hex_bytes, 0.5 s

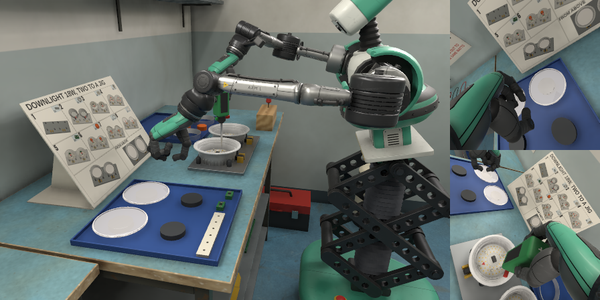R -11 234 1070, 2 100 -1, -90 1 -44, 36, tips 13 22 124, 20 72 125, 4 74 126, -13 65 121, -27 68 109. L -134 326 756, 1 100 0, 100 -1 -6, 4, tips 17 -33 106, 18 -61 108, 7 -43 74, -10 -40 66, -21 -39 60. Base. Camera 1229, 0 36 93, 100 0 0

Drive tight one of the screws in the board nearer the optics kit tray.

83E7C3816800800800CAA800800800800800800800800800800800800800800800800800800800800800F4D800800800800800800800800800800800800800800800800800800
